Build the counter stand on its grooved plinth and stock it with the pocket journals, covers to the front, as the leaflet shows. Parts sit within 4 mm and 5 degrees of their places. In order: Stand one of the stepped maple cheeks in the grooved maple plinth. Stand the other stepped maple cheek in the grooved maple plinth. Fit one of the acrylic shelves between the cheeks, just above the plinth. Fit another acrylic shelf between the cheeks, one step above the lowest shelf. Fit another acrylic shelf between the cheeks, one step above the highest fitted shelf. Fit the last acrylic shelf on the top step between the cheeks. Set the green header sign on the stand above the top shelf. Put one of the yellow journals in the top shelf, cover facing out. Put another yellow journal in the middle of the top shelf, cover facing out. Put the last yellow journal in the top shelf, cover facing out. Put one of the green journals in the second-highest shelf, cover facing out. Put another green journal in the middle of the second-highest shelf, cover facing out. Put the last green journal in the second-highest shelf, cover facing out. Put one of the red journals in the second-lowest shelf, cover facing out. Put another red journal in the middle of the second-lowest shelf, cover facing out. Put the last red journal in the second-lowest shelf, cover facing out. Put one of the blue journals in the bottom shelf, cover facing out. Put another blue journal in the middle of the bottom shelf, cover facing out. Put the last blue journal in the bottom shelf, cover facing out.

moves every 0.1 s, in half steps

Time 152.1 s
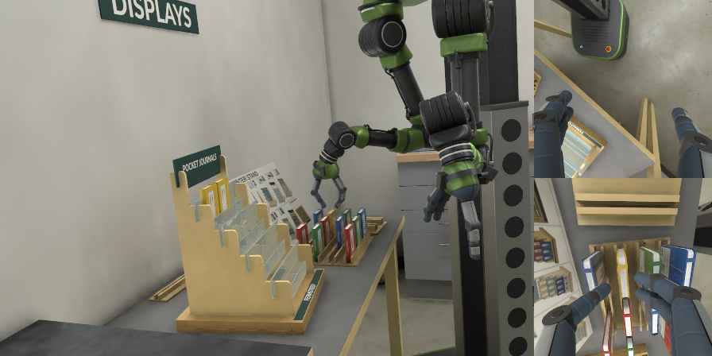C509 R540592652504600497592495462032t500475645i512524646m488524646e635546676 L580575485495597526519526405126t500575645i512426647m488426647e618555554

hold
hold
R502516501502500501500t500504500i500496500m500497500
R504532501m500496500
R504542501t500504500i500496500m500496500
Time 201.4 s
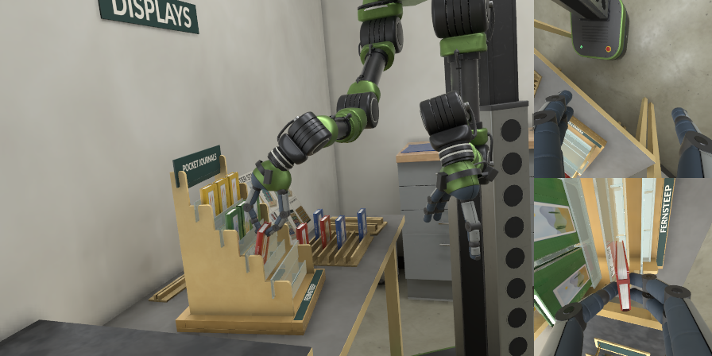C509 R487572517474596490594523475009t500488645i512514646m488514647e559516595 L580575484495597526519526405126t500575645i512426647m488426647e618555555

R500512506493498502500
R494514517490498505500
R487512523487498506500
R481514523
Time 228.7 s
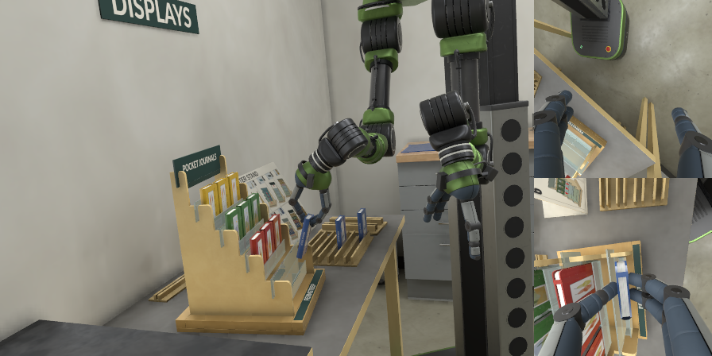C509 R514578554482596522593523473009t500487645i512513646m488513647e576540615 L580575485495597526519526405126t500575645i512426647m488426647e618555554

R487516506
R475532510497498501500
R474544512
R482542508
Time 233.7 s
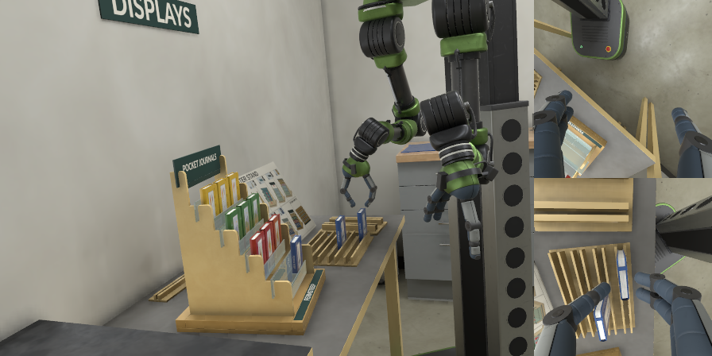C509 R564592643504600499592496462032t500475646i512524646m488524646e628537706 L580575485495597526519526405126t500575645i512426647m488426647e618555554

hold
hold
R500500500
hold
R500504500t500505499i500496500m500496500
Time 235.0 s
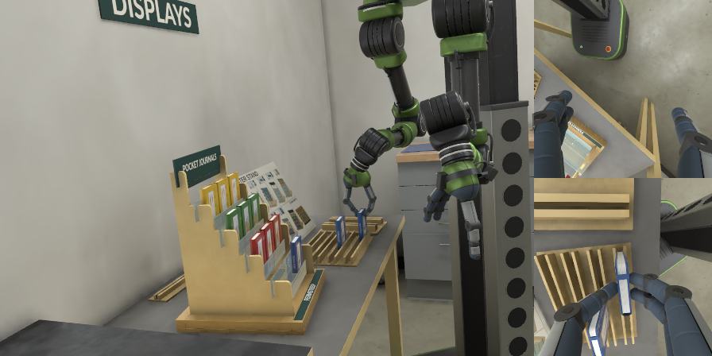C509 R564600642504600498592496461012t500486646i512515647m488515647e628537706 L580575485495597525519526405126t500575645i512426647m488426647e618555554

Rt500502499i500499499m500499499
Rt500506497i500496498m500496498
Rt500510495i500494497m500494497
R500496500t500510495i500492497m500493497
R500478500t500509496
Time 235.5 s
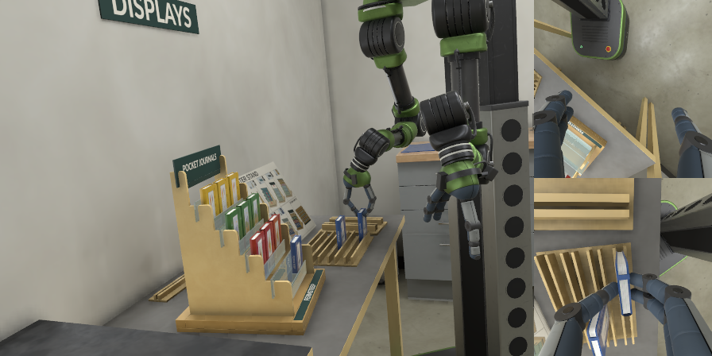C509 R564600642504600498592496461010t500488644i512514646m488515646e628537706 L580575485495597525519526405126t500575645i512426647m488426647e618555554

R500456500m500493498
R500438496
R495428485502500501500
R483436453501498503500
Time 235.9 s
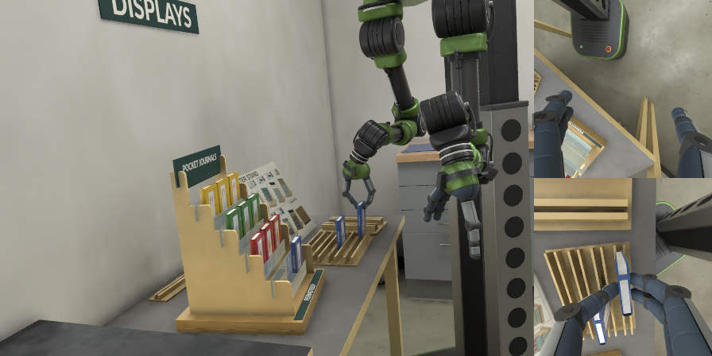C509 R563592642504600498592496461010t500488644i512514646m488515646e628538706 L580575485495597525519526405126t500575645i512426647m488426647e618555554

R469448418503498503500
R456462388502498505500
R449470372502498505500
R446476365500498504500
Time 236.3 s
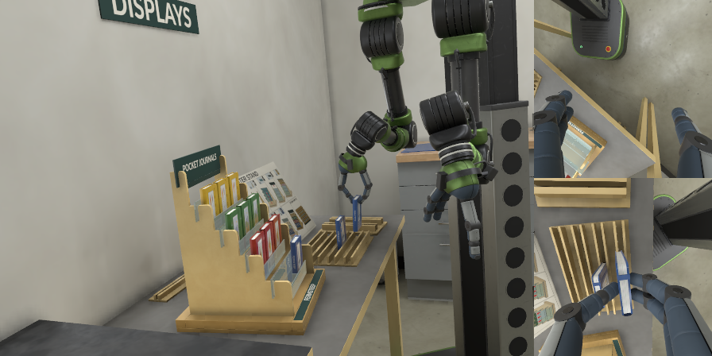C509 R557585627501600500593499462010t500488644i512514646m488515646e614547694 L580575485495597525519526405126t500575645i512426647m488426647e618555554

R444480362500496504500
R444482362500496506500
R444482362499496508500
R444482362499496508500
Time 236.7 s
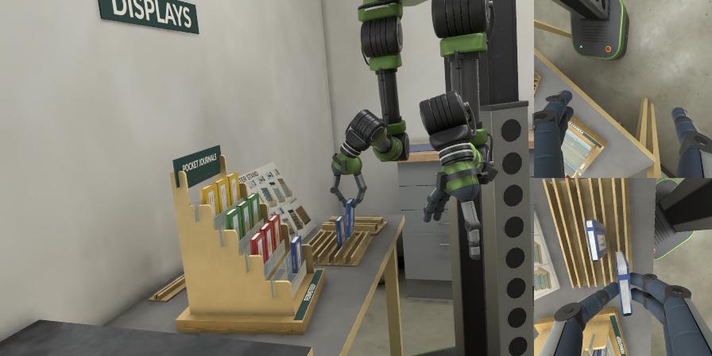C509 R549583608499600500593501464010t500488644i512514646m488515646e601554673 L580575485495597525519526405126t500575645i512426647m488426647e618555554

R442482363498496510500
R441484365498496512500
R439482366494494515500
R440482367494494515500
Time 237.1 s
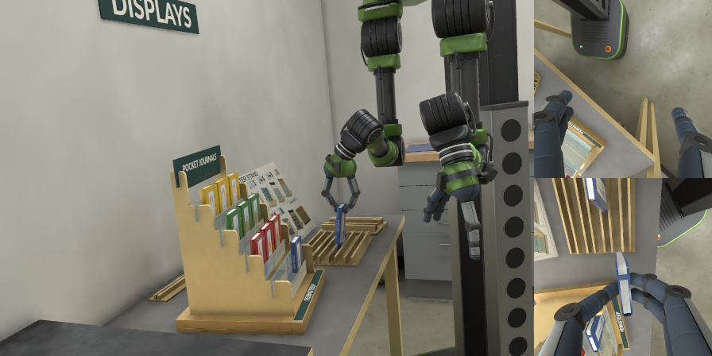C509 R539580583492600499594507466010t500488644i512514646m488515646e592554652 L580575485495597526519526405126t500575645i512426647m488426647e618555554

R441480365497494514500
R444480364
R442480363501498509500
R438480368501498509500
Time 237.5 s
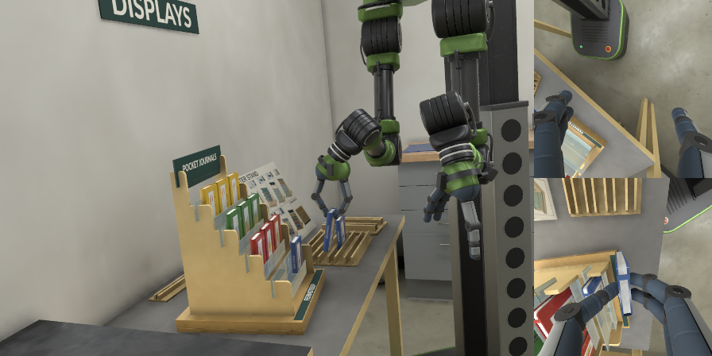C509 R529578561487599499594512468010t500488644i512514646m488515646e584550633 L580575485495597526519526405126t500575645i512426647m488426647e618555554

R432480372500496511500
R424484382500494513500t500508497m500492497
R419492395501492515500
R424506423499492515500
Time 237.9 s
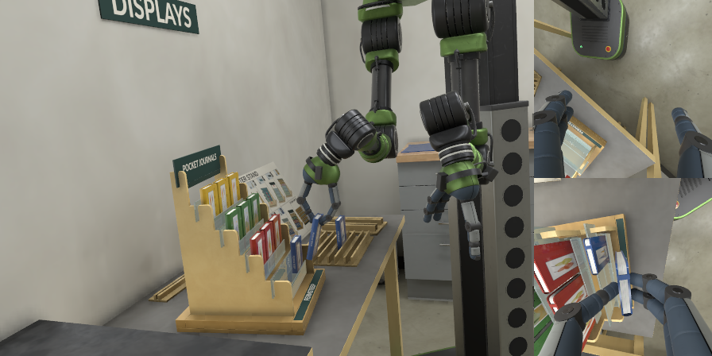C509 R517576542481598500594518471010t500488644i512514646m488514646e577540615 L580575484495597526519526405126t500575645i512426647m488426647e618555554

R437516451500492513500
R460516477
hold
hold
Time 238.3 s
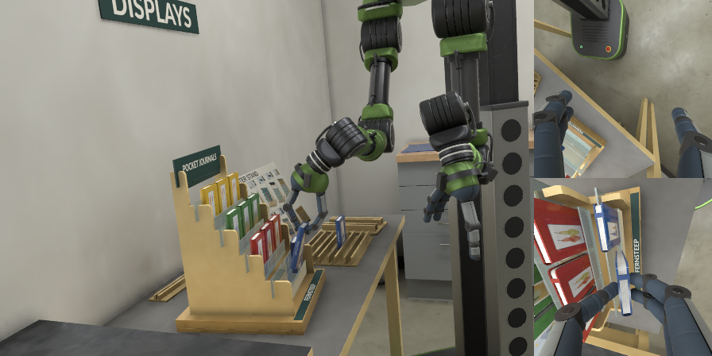C509 R509578535476597499594523474010t500488644i512514646m488514646e574536610 L580575484495597526519526405126t500575645i512426647m488426647e618555554

hold
hold
R486514508499500497500
R475528510497500497500
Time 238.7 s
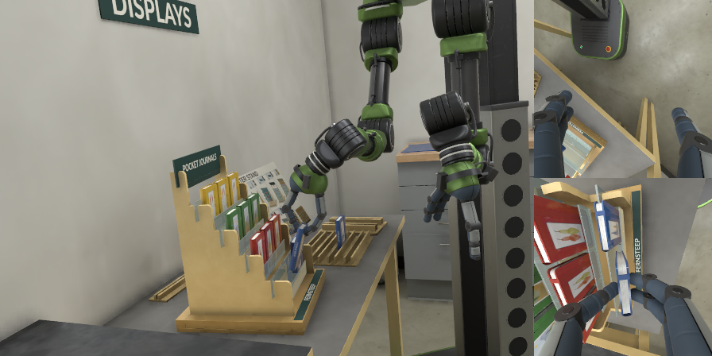C509 R508579535476597499594523474010t500488644i512514646m488514646e574536610 L580575484495597526519526405126t500575645i512426647m488426647e618555554

R472540511
R482542508
R493534506
R500522506
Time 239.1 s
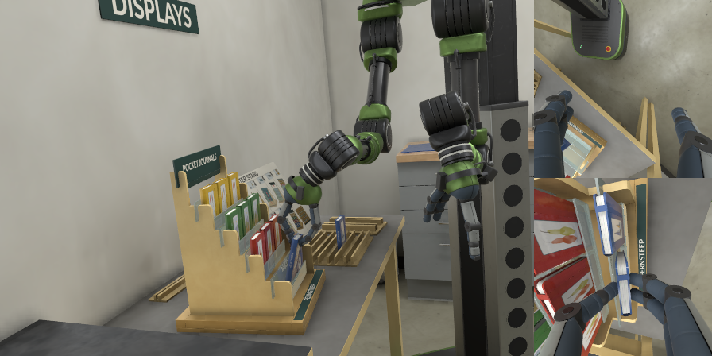C509 R505586536477597498594522474010t500488645i512514646m488514646e572536611 L580575485495597526519526405126t500575645i512426647m488426647e618555554

R502510507500500500500
R503506510
R502508505505502498500
R497512501507502498500
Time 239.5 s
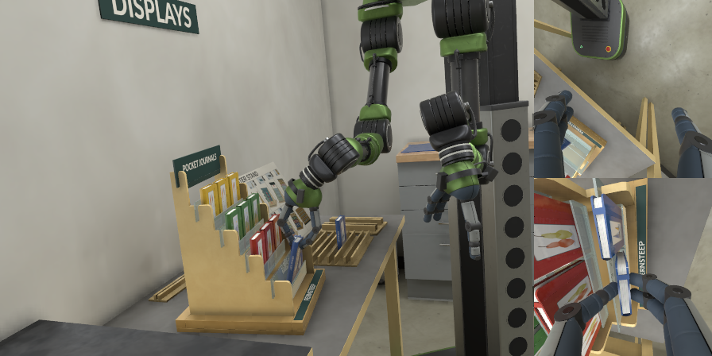C509 R505587537478597499594521474010t500488645i512514646m488514646e572536611 L580575485495597526519526405126t500575645i512426647m488426647e618555554

R488514493511504500500
R479512492514504503500
R475512497
R476514502
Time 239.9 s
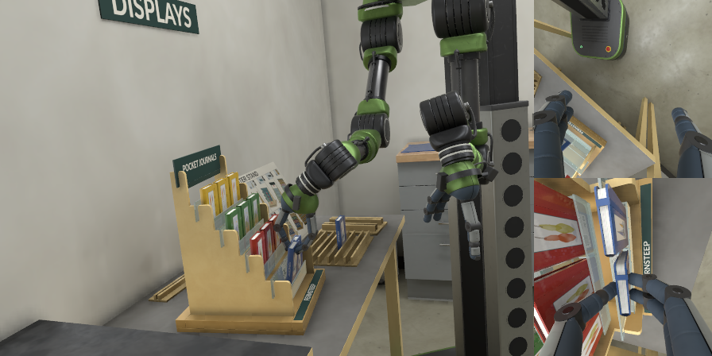C509 R502590536477597506594524474010t500487645i512514646m488514646e569531606 L580575484495597526519526405126t500575645i512426647m488426647e618555554

R483516506502500501500
R489514507
R496508505
hold
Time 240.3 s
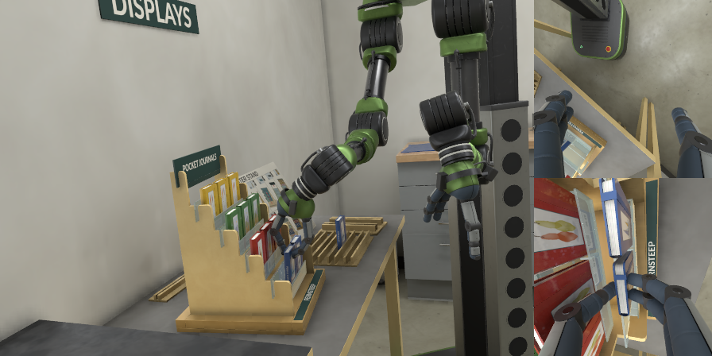C509 R500592536477597506594524474010t500487645i512513645m488513645e568530605 L580575485495597526519526405126t500575645i512426647m488426647e618555554

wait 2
Rt500505498i500497499m500497499
Rt500501500i500499500m500499500
R501496503t500499500i500502500m500502500
R501490503t500498500i500503500m500503500
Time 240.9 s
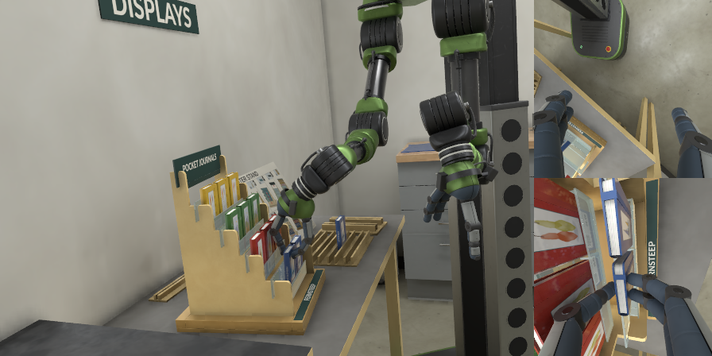C509 R500592536477597506594524474012t500485646i512514646m488514645e568530605 L580575485495597526519526405126t500575645i512426647m488426647e618555554

R504472501t500497499i500504500m500504500
R509456503t500491499i500508500m500508500
R527450525t500491500i500507501m500507501
R546454553502500501500
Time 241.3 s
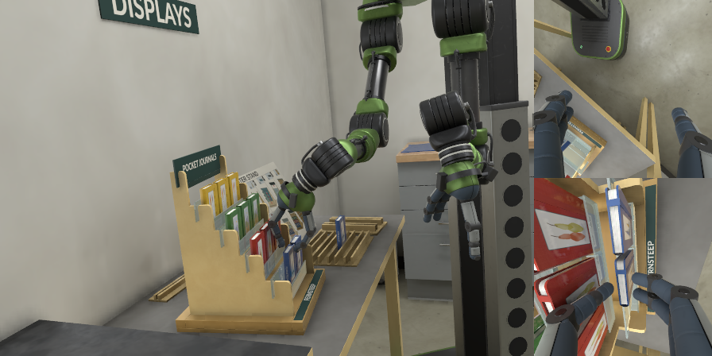C509 R501587537477597506593524474027t500477645i512521646m488521646e569532606 L580575484495597526519526405126t500575645i512426647m488426647e618555554

R567470584
R579482604502502501500
R583494616i500501500m500501500
R583502620
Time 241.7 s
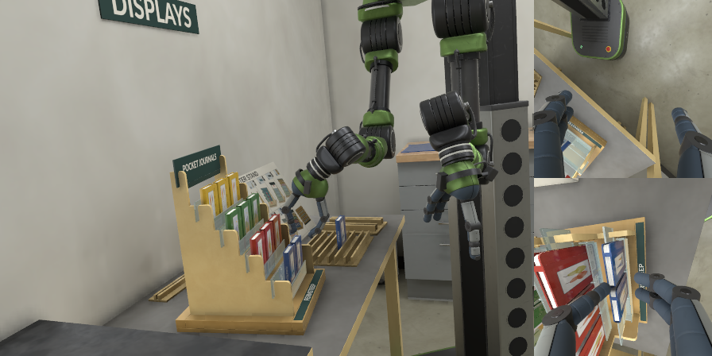C509 R512583551476597506593524473031t500475645i512523646m488523646e577543621 L580575485495597526519526405126t500575645i512426647m488426647e618555554

R582506624501502498500
R579508627499502497500
R572506629495504496500
R564504632491504495500
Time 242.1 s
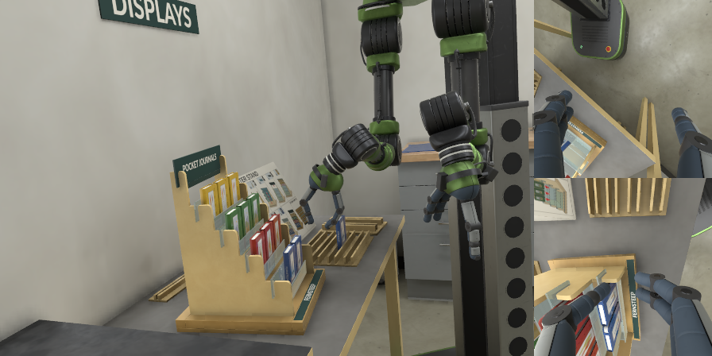C509 R524584570477597506593523472032t500475645i512524646m488524646e587552640 L580575485495597526519526405126t500575645i512426647m488426647e618555554

R554502637488504491500
R545502643485504490500
R543502642485502490500
R546504641485502490500
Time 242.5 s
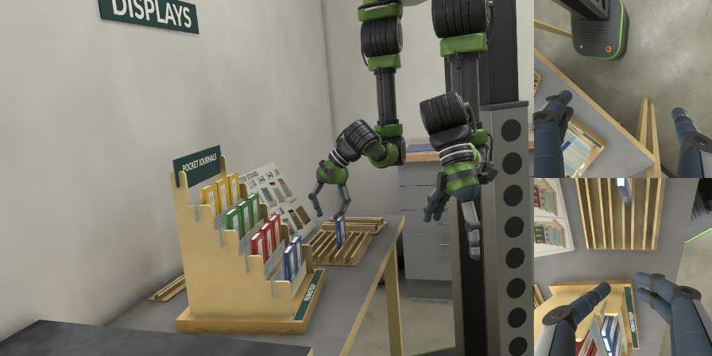C509 R532585592482598498594517469032t500475645i512524646m488524646e596555662 L580575485495597526519526405126t500575645i512426647m488426647e618555554

R549508640485502490500
R549512640481504489500
R548518635477506487500
R545524627475506487500
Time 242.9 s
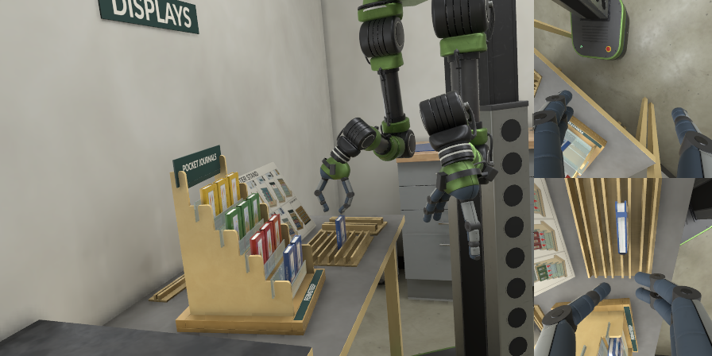C509 R539587614488599489594507466032t500475645i512524646m488524646e611551683 L580575485495597526519526405126t500575645i512426647m488426647e618555554

R534530598477508487500
R524530567478506490500
R513522535
R507512515492502497500
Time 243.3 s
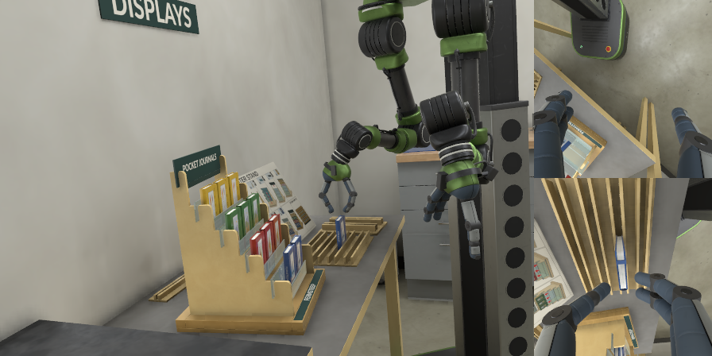C509 R544591626494597477593497463032t500475645i512524646m488524646e627545690 L580575485495597525519526405126t500575645i512426647m488426647e618555554

hold
R501502503
hold
hold
R501520503t500504500i500496500m500496500
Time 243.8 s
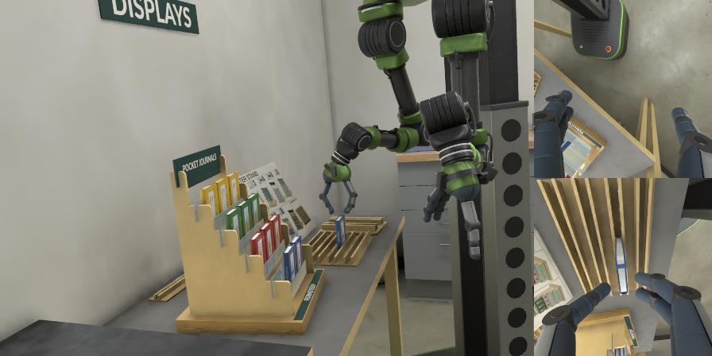C509 R544592627494597476593496463032t500475645i512524646m488524646e628545690 L580575485495597525519526405126t500575645i512426647m488426647e618555554

R499538502501500498500t500505500i500495500
R499548502t500505500m500496500
R500546500t500505500i500495500m500496500
R502532501t500505500i500495500m500496500
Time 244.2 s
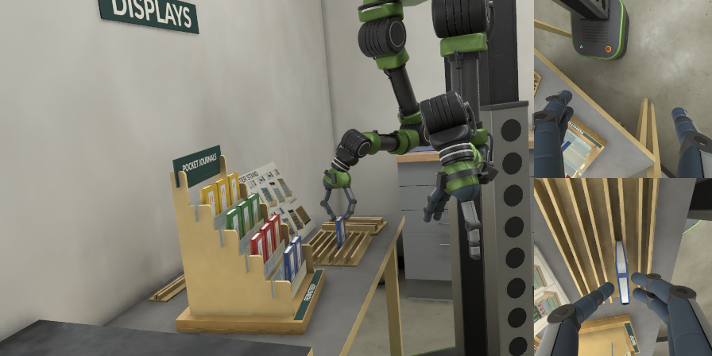C509 R544598627495597476593496463021t500481645i512519647m488519646e629545689 L580575485495597526519526405126t500575645i512426647m488426647e618555554

Rt500505500i500495500m500496500
Rt500505500i500495500m500496500
Rt500505500i500495500m500496500
Rt500501500i500499500m500496500
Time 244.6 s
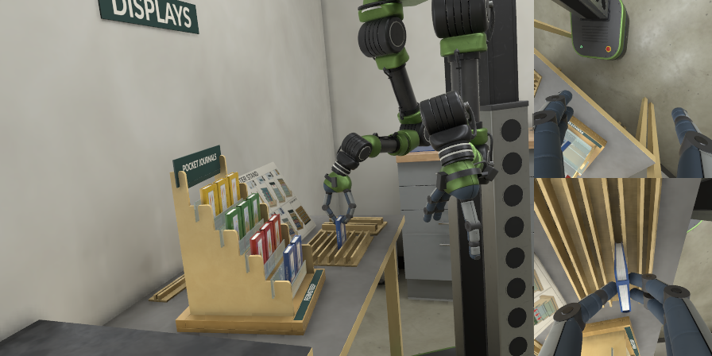C509 R544600627495597476593496463012t500485646i512514647m488515646e629545689 L580575485495597526519526405126t500575645i512426647m488426647e618555554

Rt500501499i500499499m500499500
Rt500506498i500496498m500497499
R499496502t500510496i500492497m500495498
R499478502t500512495i500491497m500493497
R500458500m500492497
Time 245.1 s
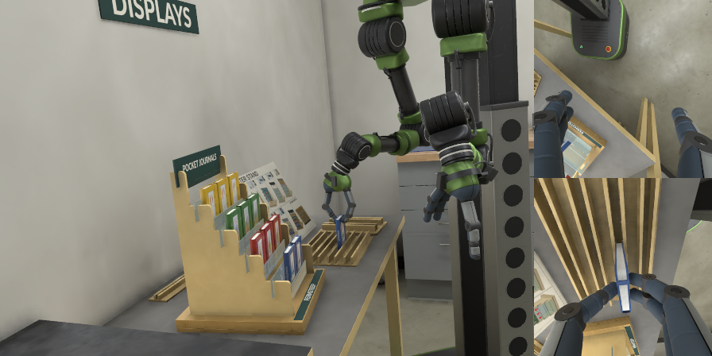C509 R544599627495597476593496463009t500487645i512514647m488514646e629545689 L580575485495597526519526405126t500575645i512426647m488426647e618555554

R500438496t500510496i500491497
R497428486500502500500
R487436455
R477450419
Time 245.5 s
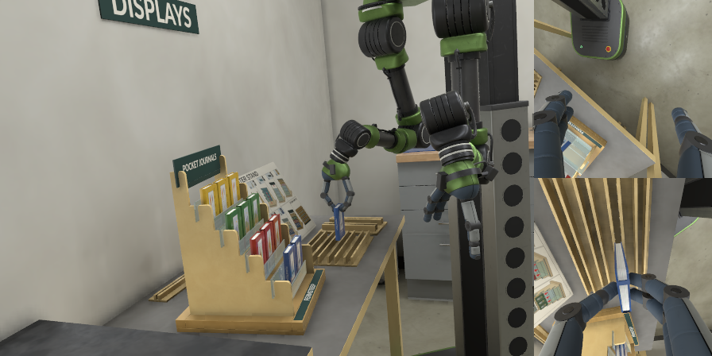C509 R542589624495597476592496462009t500487645i512513647m488514646e626546689 L580575485495597525519526405126t500575645i512426647m488426647e618555554

R468464386
R461474368500502500500
R460478361
R458480359
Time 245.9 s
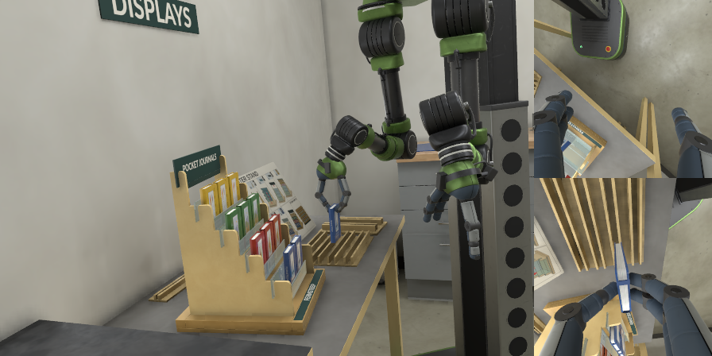C509 R536585603494597477592496461009t500487645i512513647m488514646e608553677 L580575485495597525519526405126t500575645i512426647m488426647e618555554

R461482358499502502500
R461482358
R461484358
R460484359499500504500
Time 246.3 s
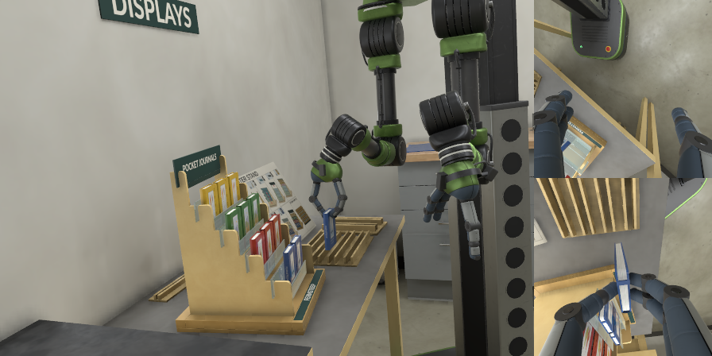C509 R530583581493597477592497460009t500487645i512513647m488514646e594555659 L580575485495597525519526405126t500575645i512426647m488426647e618555554

R460484359
R460484359498500506500
R462482360495498509500
R461480362494498511500
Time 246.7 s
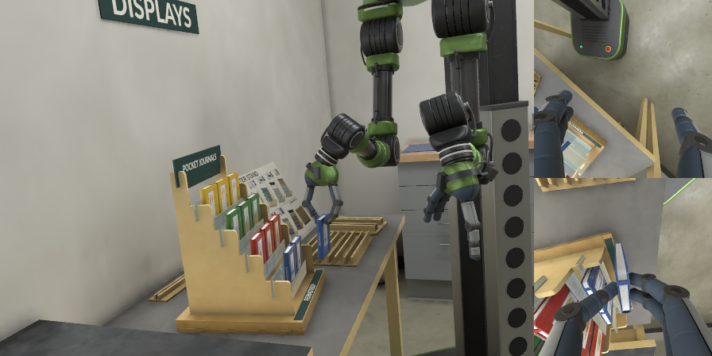C509 R524581561491597476592499460009t500487645i512513647m488514646e584551640 L580575484495597526519526405126t500575645i512426647m488426647e618555554

R464478361496496511500
R464476361500496513500
R460476361501492513500
R451478367505490517500
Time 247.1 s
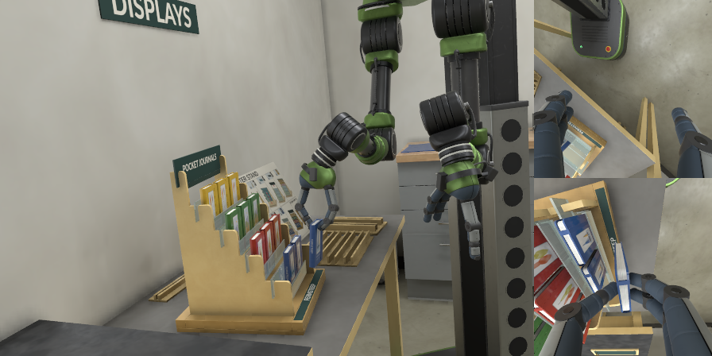C509 R518578538486596476593504463009t500487645i512513647m488514646e578544622 L580575485495597526519526405126t500575645i512426647m488426647e618555554

R440484375505486521500
R431492391505482527500
R439502422503482527500
R452510452500484523500
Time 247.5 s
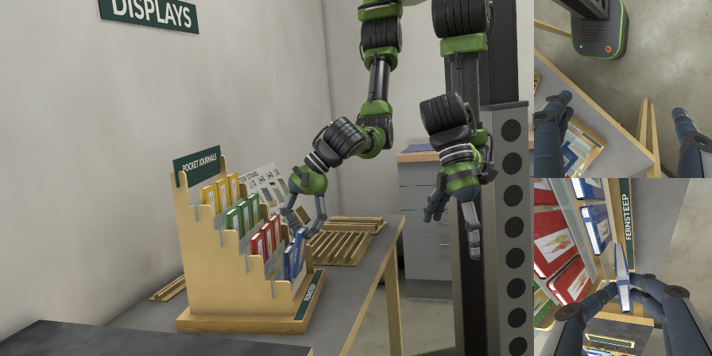C509 R507577519475594477594518472009t500487645i512513647m488514646e572533607 L580575484495597526519526405126t500575645i512426647m488426647e618555554

R472510479498490516500
hold
hold
hold
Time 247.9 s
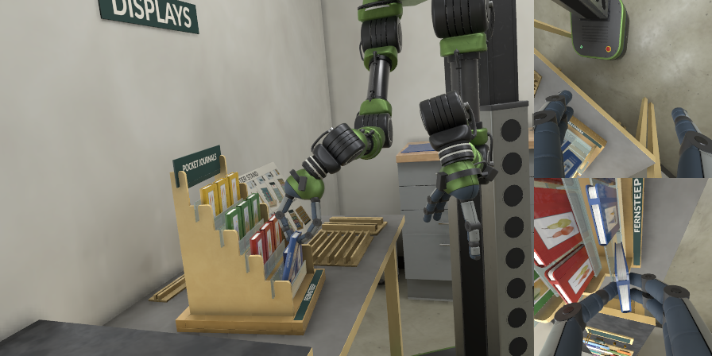C509 R504578517471592475594523475009t500487645i512513647m488514646e571532605 L580575485495597526519526405126t500575645i512426647m488426647e618555555

hold
R485516505502500501500
R474532507503500499500
R472542507
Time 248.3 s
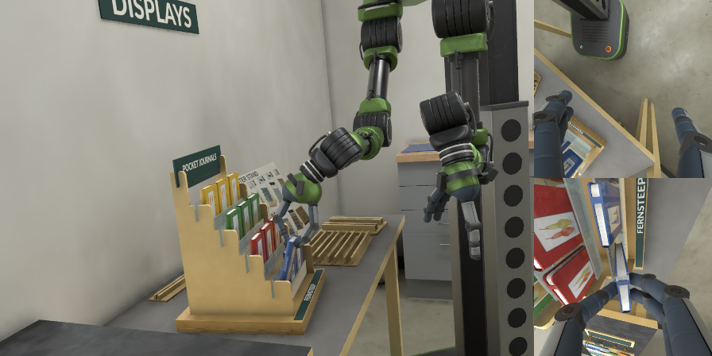C509 R501581517471593476594523475009t500487645i512513647m488514646e571531605 L580575485495597526519526405126t500575645i512426647m488426647e618555554

R483544506
R494534504
R500522504
R502510507
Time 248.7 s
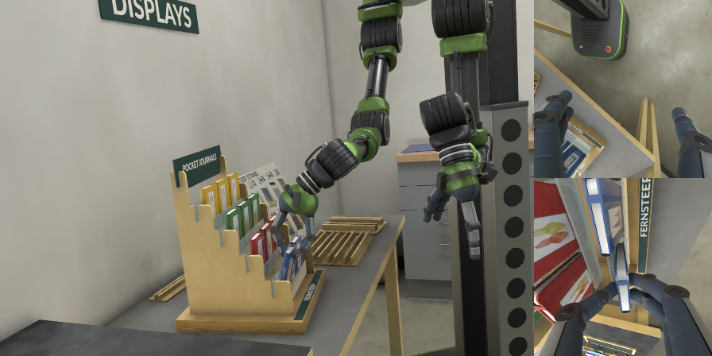C509 R500587517471593477594523475009t500487645i512513647m488514646e569530604 L580575484495597526519526405126t500575645i512426647m488426647e618555554

R503504510502502501500
R500508506504502500500
R498512499507502498500
R489514494511502500500
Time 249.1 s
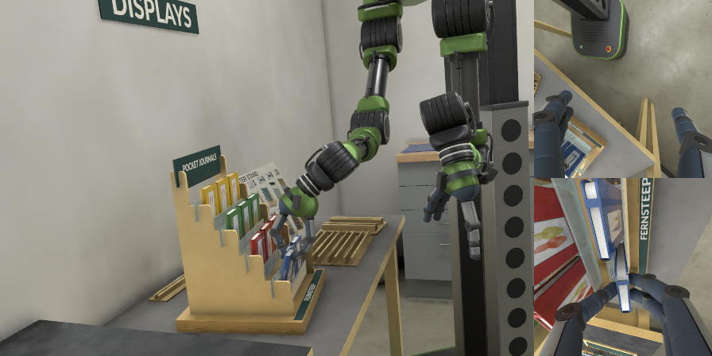C509 R500588518471593479594523475009t500487645i512513647m488514646e569529603 L580575485495597526519526405126t500575645i512426647m488426647e618555554

R479510492513502500500
R475512497
R475514504506500500500
R482516508
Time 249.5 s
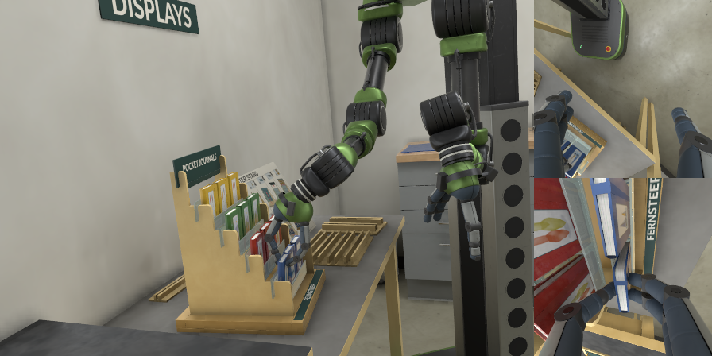C509 R496591517472595484594524475010t500487646i512513646m488513646e565522598 L580575484495597526519526405126t500575645i512426647m488426647e618555554

R489514507
R496508505
hold
hold
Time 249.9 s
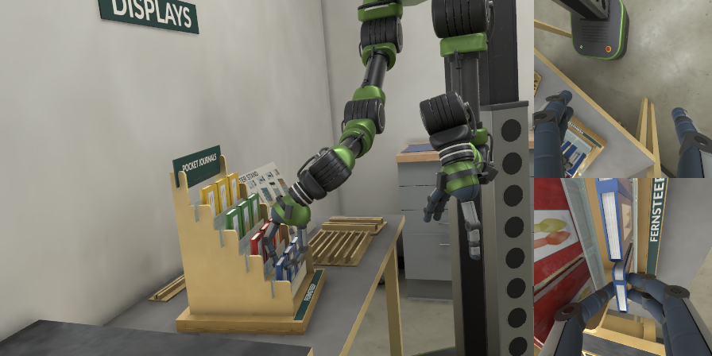C509 R495592517472595485594524475010t500486646i512513646m488512646e564520596 L580575485495597526519526405126t500575645i512426647m488426647e618555555

hold
R501500503t500508497i500493498m500496499
R501498503t500503499i500498499m500499499
R501496503t500499500i500501500m500501500
R501492503t500498500i500502500m500502500
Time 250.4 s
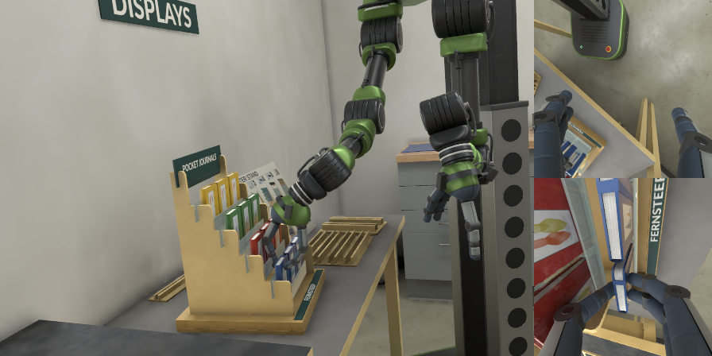C509 R495592517472595485594524475012t500485646i512514646m488513645e564520597 L580575485495597526519526405126t500575645i512426647m488426647e618555554

R505476504t500497499i500503500m500503500
R511456504t500496499i500504500m500504500
R526436503501500503500t500497500m500503500
R543422499502500505500m500501500
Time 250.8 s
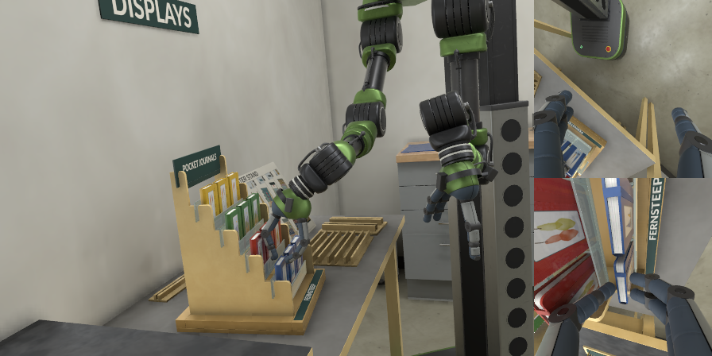C509 R496587518471595485594525476019t500481645i512518646m488517645e566523599 L580575484495597526519526405126t500575645i512426647m488426647e618555554

R561418491t500499500m500501501
R575422483500502500500m500502501
R571432481499502497500
R557448485498500495500
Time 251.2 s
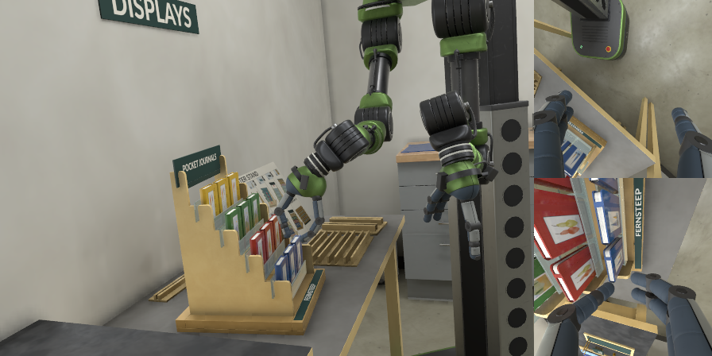C509 R506575515470594485593526475022t500480645i512519646m488518646e571527600 L580575485495597526519526405126t500575645i512426647m488426647e618555554

R535466492
hold
R508492501
hold
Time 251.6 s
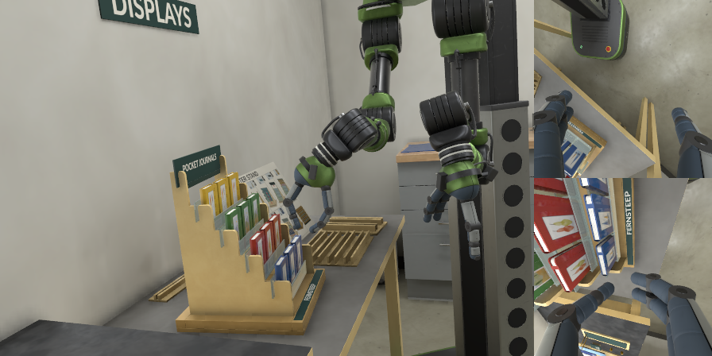C509 R510571514472595485594524475022t500480645i512519646m488518646e573527599 L580575485495597526519526405126t500575645i512426647m488426647e618555554

hold
hold
hold
hold
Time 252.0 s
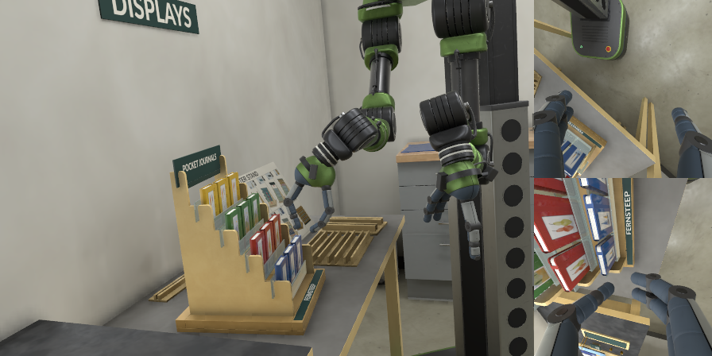C509 R510571514472595485594524475022t500480645i512519646m488518646e573527599 L580575484495597526519526405126t500575645i512426647m488426647e618555554

hold
hold
hold
hold
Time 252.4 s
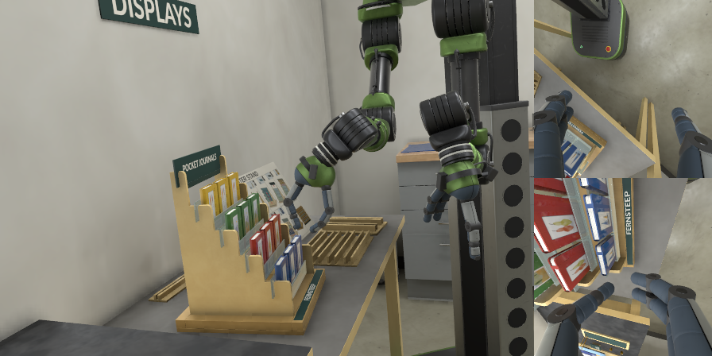C509 R510571514472595485594524475022t500480645i512519646m488518646e573527599 L580575485495597526519526405126t500575645i512426647m488426647e618555554

done
